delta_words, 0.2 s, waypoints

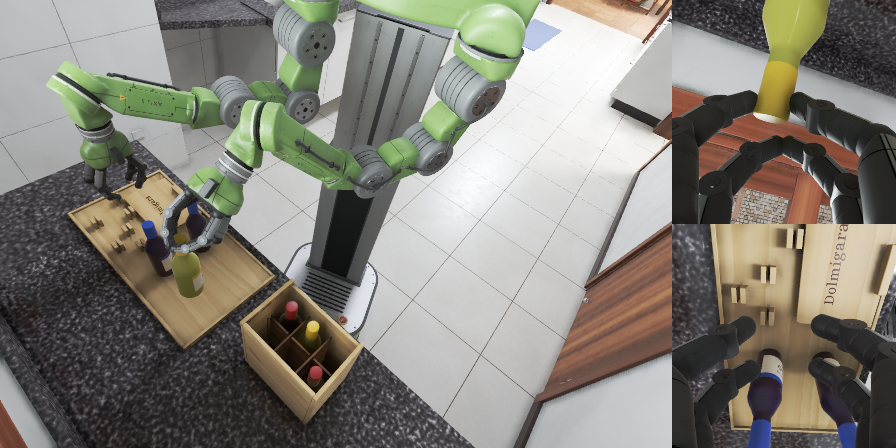R -409 670 603, 0 100 0, 59 0 81, 38, tips 19 -27 146, 18 27 147, -18 27 147, -18 -27 147. L -193 544 368, -51 66 -55, 84 24 -50, 19, tips 18 10 145, 18 -25 146, -18 -5 145, -18 4 145. Base. Camera 874, 12 77 63, 99 -15 0

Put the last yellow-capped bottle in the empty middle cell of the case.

R right 0 open 1t500500500i500500500m500500500r500500500 L right 28 up 37 near 24 ccw 4 tipright 1 close 15t500478488i500534484m500530480r500470479 B500500500
